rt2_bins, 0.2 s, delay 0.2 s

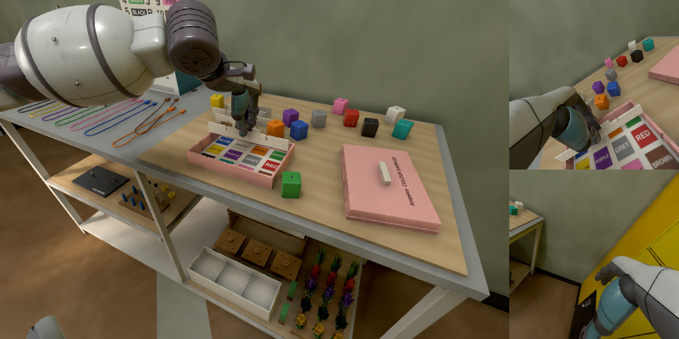R 635 -538 248, 0 0 -100, 100 0 0, 119, tips 21 -14 152, 30 130 154, 6 130 155. L 632 412 88, 4 1 -100, -97 -25 -4, 0, tips 21 -49 153, 30 -67 155, 6 -67 154. Base. Head 40 39. Camera 247 55 378, 59 50 -63, 64 -77 0

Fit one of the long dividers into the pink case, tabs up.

0 128 128 128 128 128 128 0 128 128 128 128 128 128 128 128 128 128 128 125 131 127 127 255 128 128 128 128 128 128 128 128 128 128 128 128 128 128
